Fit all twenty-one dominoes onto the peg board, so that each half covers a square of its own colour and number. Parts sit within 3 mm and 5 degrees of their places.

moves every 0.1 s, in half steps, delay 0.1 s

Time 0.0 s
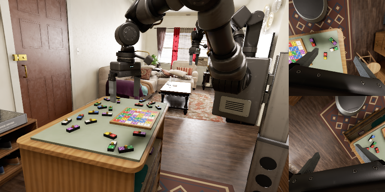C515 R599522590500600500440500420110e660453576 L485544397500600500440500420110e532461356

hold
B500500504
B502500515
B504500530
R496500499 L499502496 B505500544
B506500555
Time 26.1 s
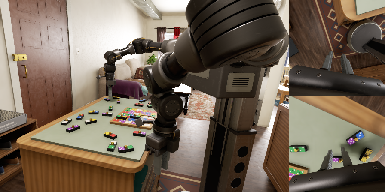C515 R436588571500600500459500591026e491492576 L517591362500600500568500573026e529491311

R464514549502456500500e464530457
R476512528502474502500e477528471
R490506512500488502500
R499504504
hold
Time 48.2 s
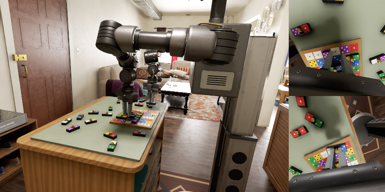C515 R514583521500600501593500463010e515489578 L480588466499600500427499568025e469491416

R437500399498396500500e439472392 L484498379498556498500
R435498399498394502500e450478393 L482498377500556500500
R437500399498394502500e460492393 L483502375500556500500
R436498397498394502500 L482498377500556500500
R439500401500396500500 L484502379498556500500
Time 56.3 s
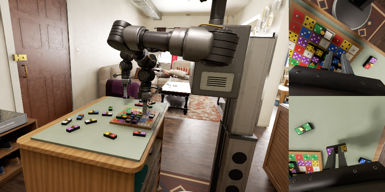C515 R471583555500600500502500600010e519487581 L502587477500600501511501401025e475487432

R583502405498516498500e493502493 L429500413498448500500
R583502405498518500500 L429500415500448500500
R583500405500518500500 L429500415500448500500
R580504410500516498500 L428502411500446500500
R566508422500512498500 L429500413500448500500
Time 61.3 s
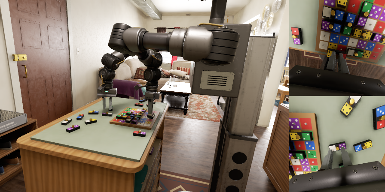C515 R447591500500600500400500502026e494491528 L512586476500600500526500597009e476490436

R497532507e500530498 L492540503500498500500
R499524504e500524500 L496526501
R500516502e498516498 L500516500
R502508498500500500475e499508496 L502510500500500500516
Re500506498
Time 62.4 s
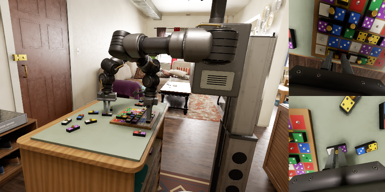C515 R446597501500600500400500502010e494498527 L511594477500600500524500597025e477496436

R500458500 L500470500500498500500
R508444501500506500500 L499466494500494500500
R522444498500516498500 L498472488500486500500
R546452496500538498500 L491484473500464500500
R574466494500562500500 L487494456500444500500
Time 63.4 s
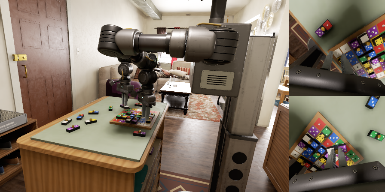C515 R477582498499600500439500580010e499490549 L505587458500600500445500584025e469494419

R614502493500596498500e505516517 L479500433500412500500e488464439
R604506491502588498500e496464488 L482504438500422498500e493468448
R592512493502576498500e492460475 L483508448500432500500e494494450
R570516496500558498500e495490483 L489514459500448500500e495512456
R544516497500538498500 L491514473500466500500
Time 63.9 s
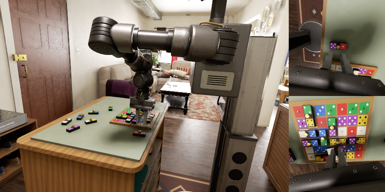C515 R504584496499600500513500599010e500489551 L500589442500600500404500526025e466491402

R522512500500520498500 L496510488
R508504501500506498500 L498504498498494500500
R502500500
L502500500500500500500
hold
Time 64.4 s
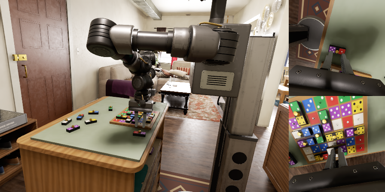C515 R508586496500600500525500597010e499491550 L499590440500600500401500515025e466492399

R500516500 L500512498
R500538502500502500500 L498528498
R500540502 L498532500
R498526500 L498526502
R500518500 L500518500
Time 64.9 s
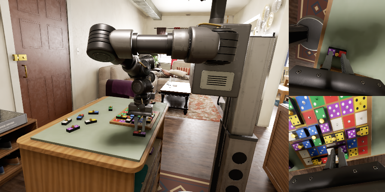C515 R508592496500600500526500596010e499496550 L499596439500600500401500515025e466497398

R502512500500500500516 L502510500500500500475
R502508500 L502504500
hold
hold
R498498500 L500498500
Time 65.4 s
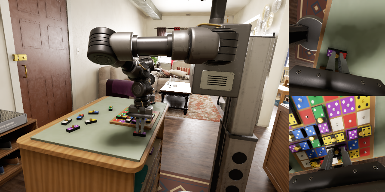C515 R508595496500600500526500596026e499499550 L499598439500600500401500515010e466499398

R500484500 L500482500
R500470500 L500462500
R496468503 L497448505
R489474506500498500500 L491444510
R466484518500492500500 L476450526500502500500
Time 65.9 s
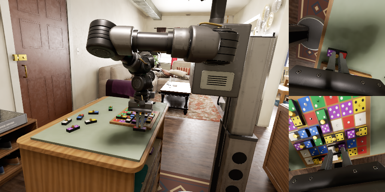C515 R507589497500600500526500597026e500495550 L499589440500600500401500515009e466493398

R442494530500488500500 L459462547500504498500
R420500542500484500500e513484532 L441480569500506498500e505474532
R405500550500482500500 L431494583500508500500e506486546
R399500553500482502500 L427500585500508502500e507496554
R397500554500480502500 L425500586500508502500e510502559
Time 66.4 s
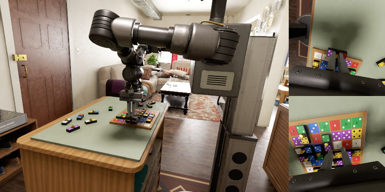C515 R489588506501600500514500599026e502491557 L485583456501600500402501520009e467485404

R399500551500480502500 L434504578502506502500e512506557
R399498551500480500500 L444510566502506502500e511512551
R397498554500480500500 L459514545e509512539
R399500551500480502500 L474514527
R410506545500482502500 L488510512500502500500
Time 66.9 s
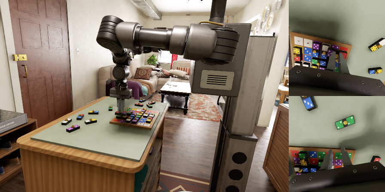C515 R462588521501600500496500600026e502489557 L470585473500600500403500525009e469487418

R425510537500484502500 L497504505
R446514527500488502500
R466512516500492502500
R483510507
hold
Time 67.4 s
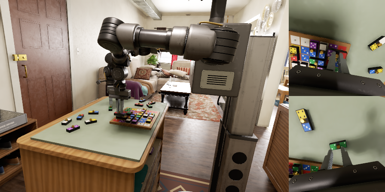C515 R446590528500600499484501599026e499492548 L470586474500600500403500526009e470488420

hold
hold
R505514503 L500520500500498500500
R505528507502502500500 L498538498
R505532507 L498538500
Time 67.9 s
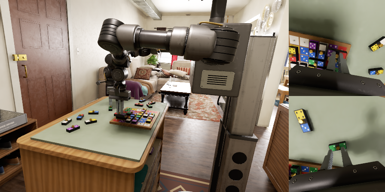C515 R447593529500600500485500599026e499494548 L470589474501600500403501525009e470489420

R500524502 L498526500
R500516498 L500516500
R500508498500500500474 L500510500500500502516
L502506500
hold
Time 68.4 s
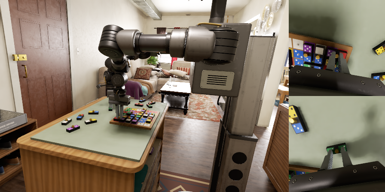C515 R447597530500600501485499599026e498498547 L469594474500600500403500525018e470494421

hold
hold
hold
R502496500 L500496500
R502478500 L500482500
R502458500 L500468498
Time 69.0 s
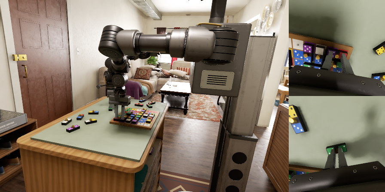C515 R447597530500600501485500599010e498498547 L469594474500600500403500525025e470494421

R506444499500502500500 L493466495500506500500
R518444497500506500500 L482472491500516500500
R539452491500516500500 L460486478500540500500
R564466485500524500500 L436496466500564500500e497472480
R586482482500532498500 L414500456500584500500e496474478
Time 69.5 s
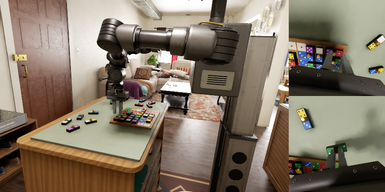C515 R451585529500600501491499600010e501488553 L465588471500600500408500539025e469488418

R598492478500536498500 L400498448500600500500e499472484
R594504478500534498500e524500547 L393498443500606500500
R578512483500530500500 L393498443500608500500
R553514489500522498500 L393498445500606500500
R533516492498512498500 L396502446500604502500e496526499
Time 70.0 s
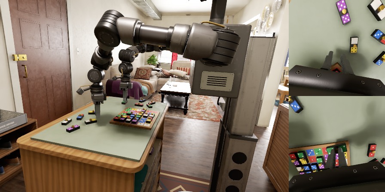C515 R473583524499600501520499598010e507487566 L439587458501600500470500595025e469483415

R515510495500506498500 L409506452502592502500e496544499
R506504497500502500500 L422514456500578500500e496554511
L446516470500556502500e501550516
L467514483500536502500e504540512
L485506494500518502500
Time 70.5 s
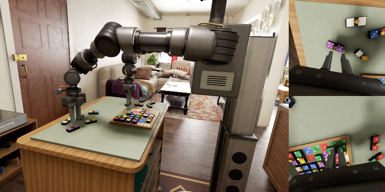C515 R478586522500600500525500597010e508489567 L417590446501600500544500590025e469493417

hold
L498496498
hold
hold
hold
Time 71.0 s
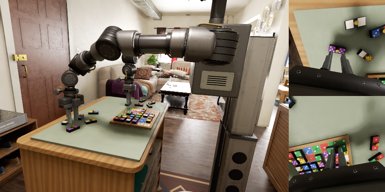C515 R478585522500600500525500597010e508489567 L415590445500600500551500586025e469495418

R503522504500502500500 L499516504
R505540505 L497530509e508548525
R505540503 L497534507e509554527
R500526500 L498526502e509538517
R500516500 L500516498e506524509
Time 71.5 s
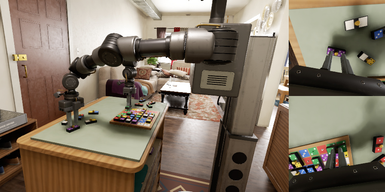C515 R478592523500600500526500596010e508493567 L415595446500600500551500586025e470503421

R502510500500500500516 L502508500500500500475e504516510
R502506500 L502504500e501508506
Le500500500
hold
hold
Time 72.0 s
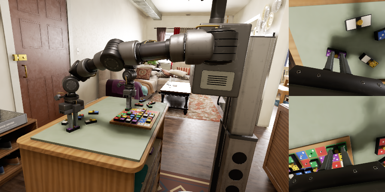C515 R478594523500600500526500597026e507495567 L415598446500600500551500586011e471506423

hold
R500496498 L500496500
R500482500 L500478500
R500470500 L500458500
R497468505 L507442503500496500500
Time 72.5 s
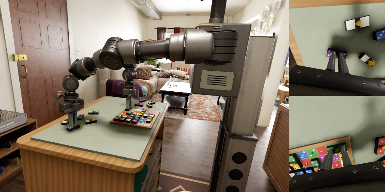C515 R478592523500600500526500597026e508494567 L414595446500600500551500586009e471505422

R489474510 L519442505500492500500e489454473
R473484523500498500500 L543452513500486498500e485454458
R455494536500496500500 L567468523500478498500
R439500549500494500500 L589482534500470498500
R428500557500492500500 L602490538500464500500e493478457
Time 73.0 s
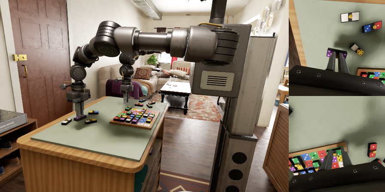C515 R471588529500600500524500597026e508491568 L425583450500600500539500592009e468492412

R436506553500492500500 L608498539500462500500
R447510545 L612500542500462498500
R464514530500496502500 L610502540500462498500e501502504
R477514518 L606502541500464498500e503486518
R489508510 L597506534500466498500e504492524
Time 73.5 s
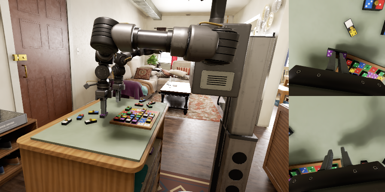C515 R457590540500600500519500598026e506492565 L453583461499600500506500600009e467490406

L582512529500472498500e504508526
L556516519500480498500
L535514512500488500500
hold
L504502501
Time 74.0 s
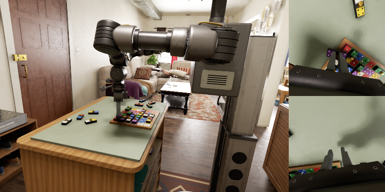C515 R457591541500600500519500598026e506493564 L469586466500600500487500599009e468491411

hold
hold
B500500496
B500500484
B500500468
R503502504 L503500504 B500500452
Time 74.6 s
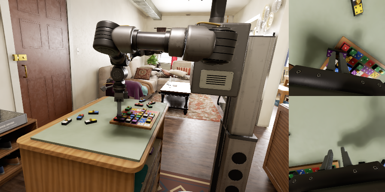C515 R459590545500600500522500598026e508493566 L470586470500600500490500600009e467491414

R505502507 L503500506 B500500440
L503500506 B500500433
B500500432
B500500435
L500498498 B500500442
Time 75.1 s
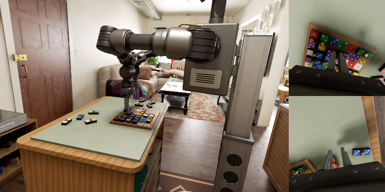C515 R485591574500600500544500590026e536493582 L478586498500600499514501599009e462491443

B500500452
B500500467
R498498498 L497500496 B500500483
R495498495
hold
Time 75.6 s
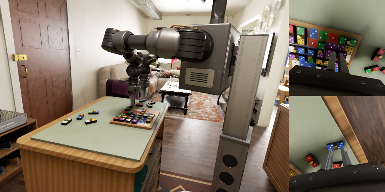C515 R502591587499600500555501583026e556493589 L485586513500600499526501596009e462491463

hold
hold
hold
R502516502 L498520500
R502530500 L494540499
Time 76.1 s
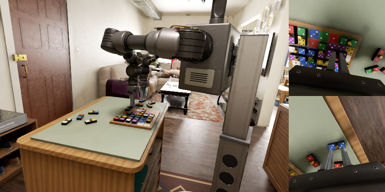C515 R502591586500600500555500583026e556493588 L485586512500600500526500596009e462491462

R502532498 L496540499
R500524500 L498526500
R500514500 L500516500
R500508500500500500474 L502510500500500500516
L502506500
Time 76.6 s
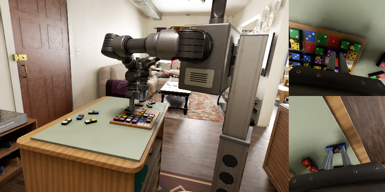C515 R502597586500600500555500583026e555497588 L484594512500600499526501596009e462497463

hold
R500500500
hold
hold
hold
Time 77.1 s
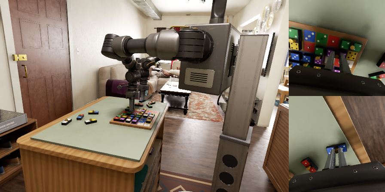C515 R502598586500600500555500583010e555498588 L484594512500600500526500596023e462498463

hold
R500496500 L500496500
R500478500 L500484500
R500458498 L500468500
R501444492 L495464495
R503442479500498500500 L484468488
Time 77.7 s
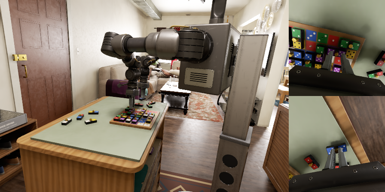C515 R502592586500600500555500583010e556495588 L484590512500600500526500596025e462496462

R502450451500496500500 L460480478500498500500
R501464421500494500500 L438494466500496500500
R501480394500490498500 L415500451500494500500
R502492376500488498500 L402500445500494500500
R502498368500488500500e457496461 L395500442500494500500e466488431
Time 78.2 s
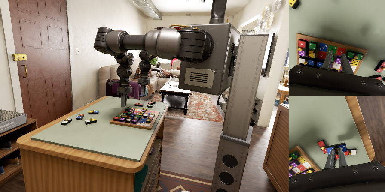C515 R502582567500600500550500586010e555488587 L469587504500600500523500597025e456492453

R503500370500488500500 L395500442500494500500e471488434
R505500371498488500500 L397498444500494500500e475492437
R505500369498488500500 L397500442500494500500e480498442
R505500369500488498500 L397500442500494500500e486494454
R501498370500490498500 L395498444500494502500e490494463
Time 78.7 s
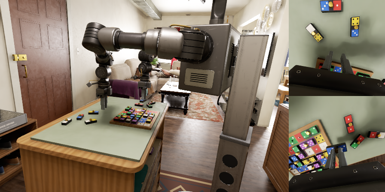C515 R503582533499600500540500591010e542488575 L441587489501600500518500598025e449490436

R502500368500490500500e442486406 L395500442500494502500
R504500367498488500500e447484399 L395502442500494500500
R505498371500488500500 L397498444500494500500
R504500376500488500500 L399500444500494502500
R502504388498490500500 L411504452500494502500
